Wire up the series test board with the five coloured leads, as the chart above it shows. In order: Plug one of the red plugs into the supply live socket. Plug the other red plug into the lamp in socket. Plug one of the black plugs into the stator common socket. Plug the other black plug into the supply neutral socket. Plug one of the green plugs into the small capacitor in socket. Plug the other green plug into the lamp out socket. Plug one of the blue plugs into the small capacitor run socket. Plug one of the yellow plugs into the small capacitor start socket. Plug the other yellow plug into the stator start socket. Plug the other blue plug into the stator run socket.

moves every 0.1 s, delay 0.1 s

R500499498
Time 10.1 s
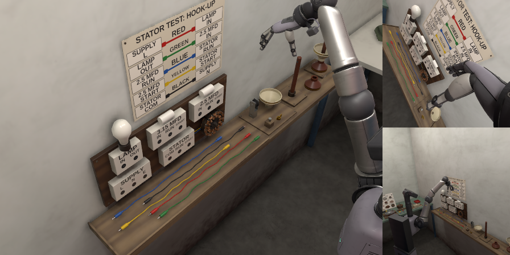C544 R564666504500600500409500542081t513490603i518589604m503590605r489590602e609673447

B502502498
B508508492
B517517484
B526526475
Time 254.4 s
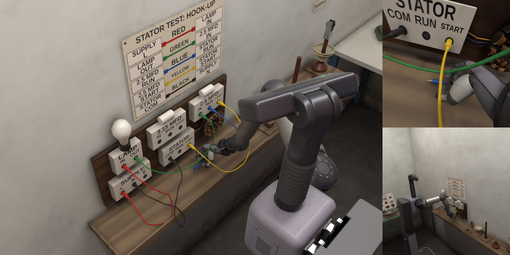C544 R504792498452581466448505585006t515526589i515553590m505536562r492534555e561688477

R488511499500492500500t501509497i502492497m500500498r500500498
R489513499500493500500t500496502i499504502m500500501r500500501
R493513499
R497510499
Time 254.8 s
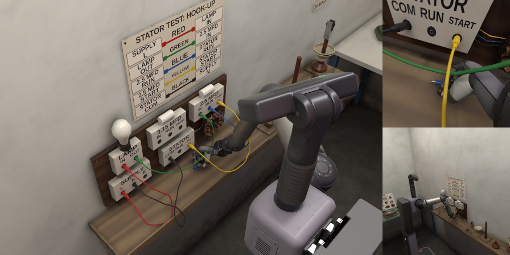C544 R501796498455581462441506581004t515528589i515552591m505536562r492533555e559693478

R499506499
R500503499
hold
hold
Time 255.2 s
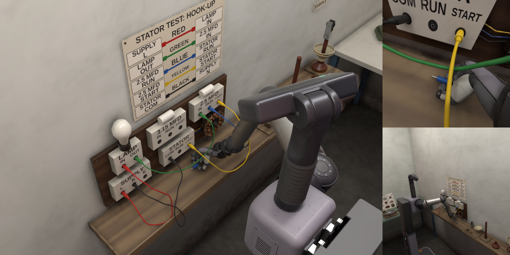C544 R501798498455581462441505581008t515525590i515554591m505536562r492533555e559695478

Rt500504500i500496500
R500502498t500505500
Ri501495500
Ri501495500
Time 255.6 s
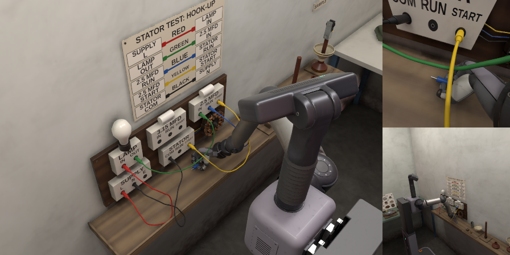C544 R501798498455581462441505581003t515528591i515551592m505536562r492533555e559695478

Rt500499499i500498499
Rt501505496i501493496m500500498r500501499
Rt501511494i502488493m500500497r500500497
Rt502512494
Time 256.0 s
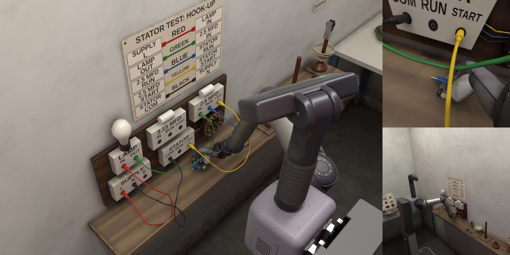C544 R501798498455581462441505581002t515528590i515549591m505536561r492534554e559695478

R500502498i502489494m500500497r500500498
Rt502512494m500500497r500500498
Ri501489494r500500498
Rm500500497r500500498
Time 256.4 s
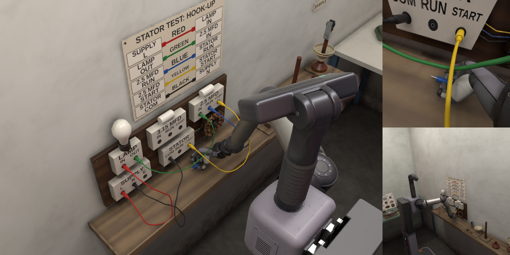C544 R500798498455581462441505581001t515528590i519547590m505536557r492534552e559695478

hold
Rt502513493m500500498r500500498
hold
Rm500501498r500501498
hold
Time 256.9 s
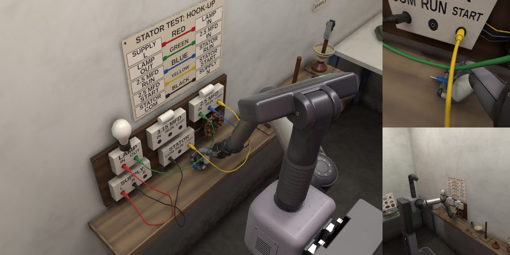C544 R500798498455581462441505581001t514528590i519547590m506537553r491535549e559695478

hold
hold
Rr500501498
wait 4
R501498499t502515492i499488493
R503495500t502517491i499487492
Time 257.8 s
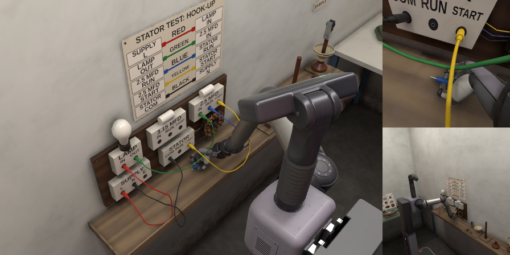C544 R500798498455581462441505581001t514529590i519547590m506537553r491536547e559695478

R510489501500504500500t503517490i500486491
R519483502500510501500t503513493i501489494
R532477503499518503500t502508496i501493497m500501499r500501500
R542474501499525505500i501493497
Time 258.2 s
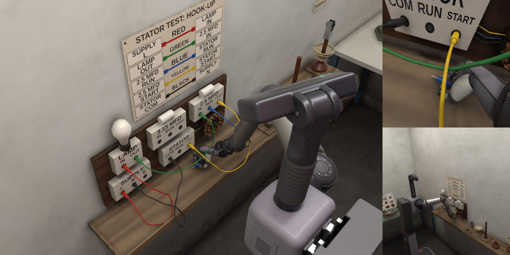C544 R503796499454581464444505583001t514529590i516547591m506537553r491536547e561692478

R546470496499530506500e520467495
R544466489501532507500i500492496
R535462480503532507500t501511495i501490495
R526461473505532507500t501512493i502489493
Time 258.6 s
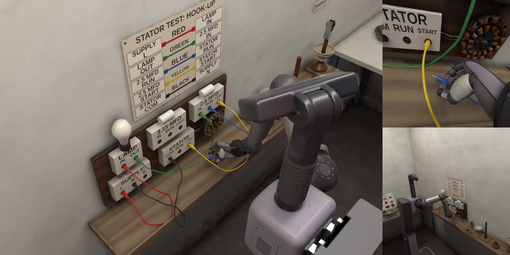C544 R519784498437576483477503597002t515529591i515548591m505538552r491537547e569679476

R512465471504532506500t502514492i503488492
R499472473503533505500t502516491i503486491
R485480477501533504500t503517490i503485490
R476487480499533504500
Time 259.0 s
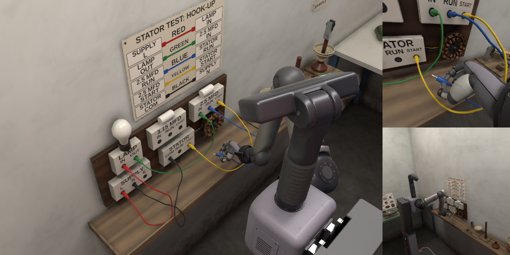C544 R522773490431571512515498599001t514529590i515547591m505538552r491537547e565673473

R469491483497533503500t502513493i503489493
R464495485496532502500t501510495i502491495
R458498488493532500500t501512494i502489494
R455502492490529498500t502514493i503488493
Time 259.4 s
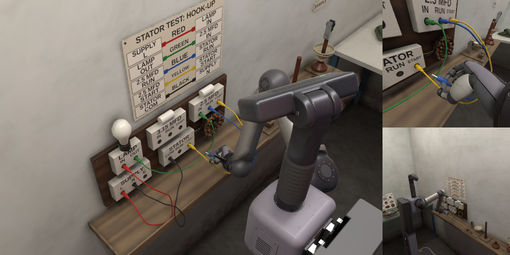C544 R512770486438570535551502586002t515529590i516547591m505538552r491537547e552676471

R455507501484522494500t502515491i502486491
R459511509480513491500t502517490i502485490
R468511513481506492500
R477508512485502493500
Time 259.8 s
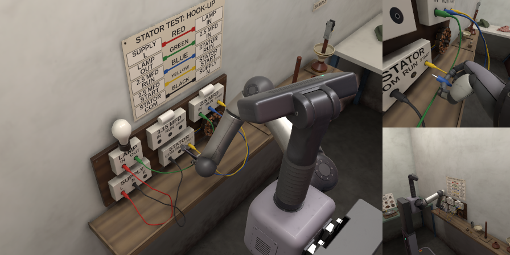C544 R497773487453580536571511570001t515529590i516547591m505538552r491537547e546680469

R486505508490501496500
R492503505494500497500t502512493i502488493
Rt501507496i501493496
hold
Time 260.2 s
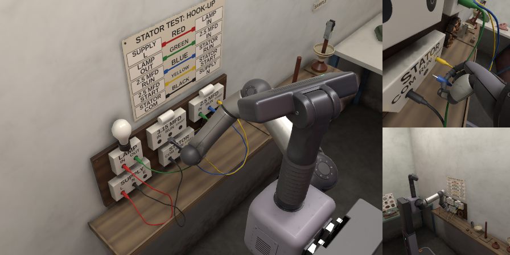C544 R493775490457587526572515567001t514529590i516548591m505538552r491537547e545682469

hold
R500499499500500500500
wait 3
R500500501t501509496i501492496
R499500502
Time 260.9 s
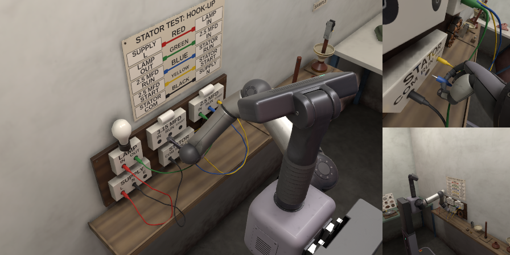C544 R492775490458587526572515567002t514529590i515547591m505538552r491537547e545682469

R497501504
R495501505i502492496
R495501505
R496500504
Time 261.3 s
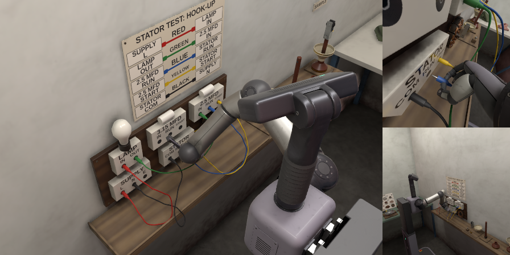C544 R492775491458587526572515567002t514529590i515547591m505538552r491537547e545682470

R497499503
hold
hold
R498499500t503511494i501490494
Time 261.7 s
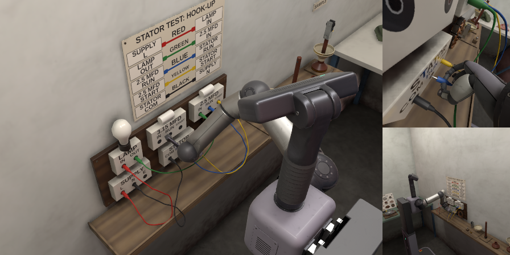C544 R491776493458587526572515567002t513529590i517547591m505538552r491537547e545683470

Rt503513493i501488493
Rt504515492i502487492
Rt504517491i503485491
Rt504518489i504484489
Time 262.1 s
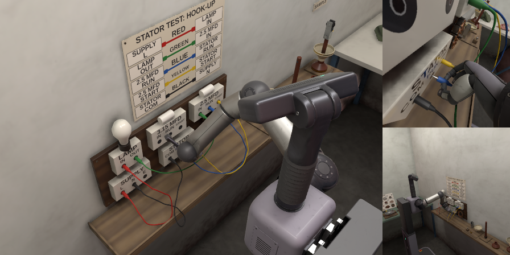C544 R491776493458587526572515567002t514529590i515547591m505538552r491537547e545683470

Rt504519489i504483488
hold
R500499499
R501498498
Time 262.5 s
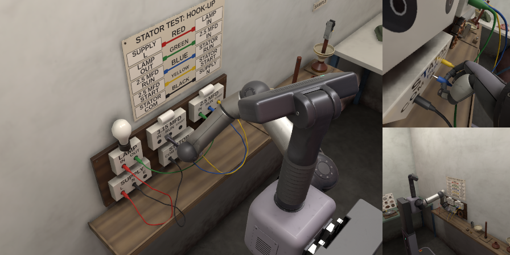C544 R491776493458587526572515567001t514529590i515547591m505538552r491537547e545683470

R502498497
R502498496t504517490i504485489
R502498495t502512494i502488493
Rt502508496i502492495r500500499
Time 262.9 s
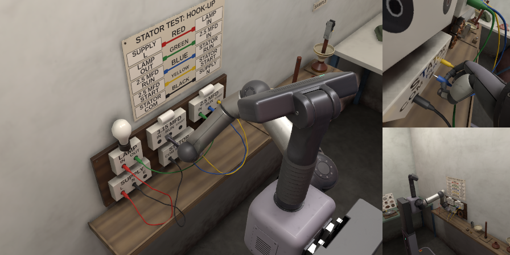C544 R491775492458587526572515567001t515529590i515547591m505538552r491537547e545682469

hold
hold
hold
hold
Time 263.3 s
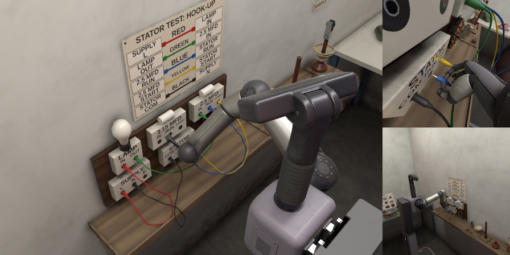C544 R491775492458587526572515567002t515529591i517547591m505538552r491537546e545682469

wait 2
R500500499
R499501500
R498501501
R497500502
R497499502
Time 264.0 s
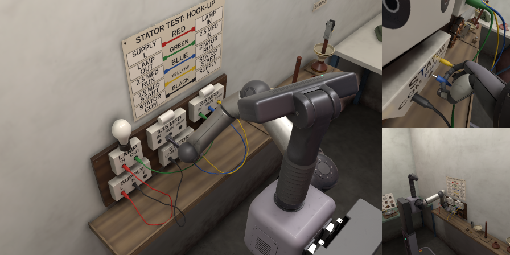C544 R491776492458587526572515567002t515529591i517547591m505538552r491537546e545683469

hold
R498499500t501510495i500491495r500500501
Rt502512494i501489494
Rt503514492i502487492
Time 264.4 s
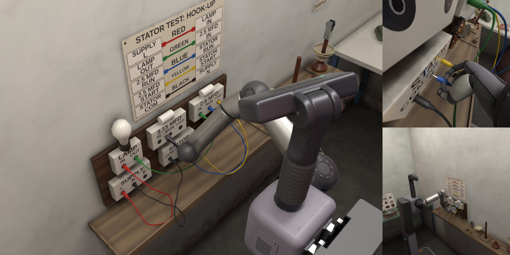C544 R491776492458587526572515567002t515529591i517547591m505538552r491537546e544683469

Rt503515492i503486491
Rt503517490i503485489
Rt503518489i504483488
hold
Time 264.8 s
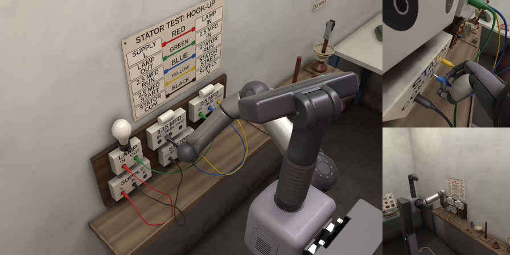C544 R490776492457587526572515567001t515529590i516547591m505538552r491537547e544683469

hold
hold
hold
hold
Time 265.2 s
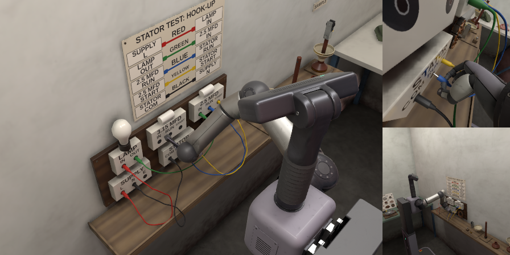C544 R490776492457587526572515567001t515530590i515547591m505538552r491537547e544683469

hold
hold
R501499499
R502499497
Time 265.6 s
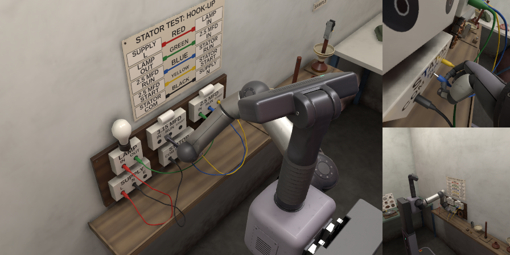C544 R490776492457587526572515567001t515530590i515547591m505538552r491537547e544683469

R503499496
R503500495t502514493i503486491
Rt501509496i502490494r500500499
Rt501508497i502492495
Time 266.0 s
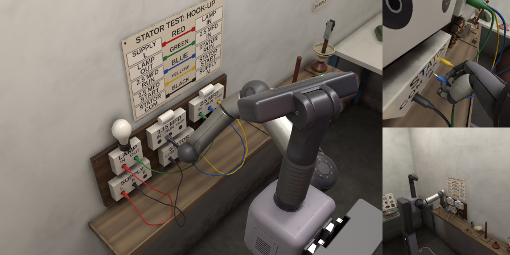C544 R491776492457587526572515567001t516529590i516547591m505538552r491537547e545683469

Ri501491495
hold
hold
hold
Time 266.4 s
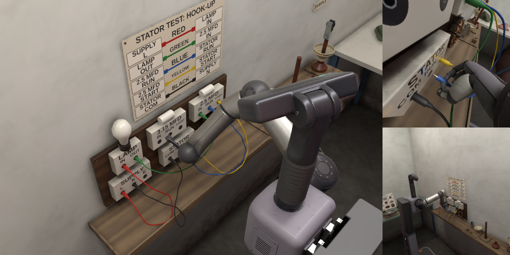C544 R491776491458587526572515567002t516529591i515547591m505538552r491537546e545683469

hold
hold
R500501499
R500502500
R500504500
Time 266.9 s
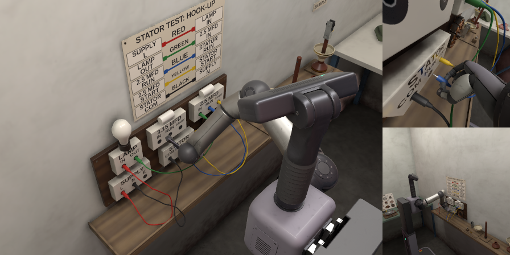C544 R491776491458587526572515567002t516529591i515547591m505538552r491537546e545683469

R499504501
R498502502
R497500502
R497499502
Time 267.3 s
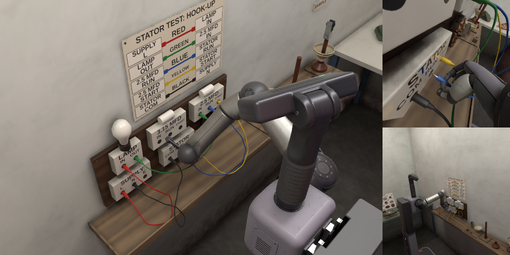C544 R491777492458587526572515567002t516529591i515547591m505538552r491537546e544684470

hold
R498498501t500510495i502491494r500500501
Rt501512494i503489493
Rt501514493i503487492
